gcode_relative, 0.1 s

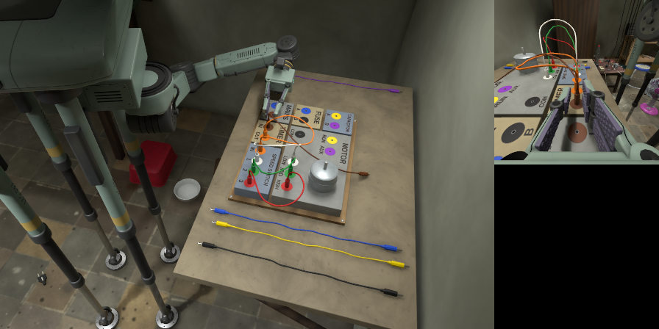R 546 107 90, -33 -92 -23, -94 34 -1, 20. Base. Camera 405 -749 845, 5 65 -76, 100 -8 0

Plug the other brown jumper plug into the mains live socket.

G91 G1 X4.3 Y0.1 Z23.8 A1.2 B-2.0 C-0.5 S19.8
